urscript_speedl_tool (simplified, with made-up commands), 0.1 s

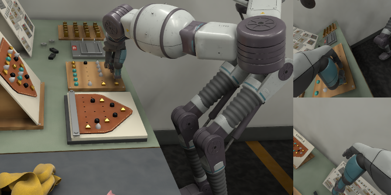R -387 157 1515, 0 100 0, -91 0 -41, 119, tips 21 -14 152, 30 130 154, 6 130 155. L -68 553 1346, 1 100 -5, 31 -5 -95, 0, tips 24 -43 133, 27 -71 135, 9 -54 85. Camera 1357, 3 42 91, 100 -8 0

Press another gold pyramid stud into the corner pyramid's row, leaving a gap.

right: speedl(in_tool([0.000, 0.000, 0.000, 0.00, 0.00, 0.00]), a=5)
right: rq_move(0)
right: set_thumb([0.000, 0.000, 0.000])
right: set_index([0.000, 0.000, 0.000])
right: set_middle([0.000, 0.000, 0.000])
left: speedl(in_tool([-0.068, 0.123, -0.086, 0.00, 0.00, 0.00]), a=5)
left: rq_move(254)
left: set_thumb([0.000, 0.000, 0.000])
left: set_index([0.000, 0.000, 0.000])
left: set_middle([0.000, -0.001, -0.019])
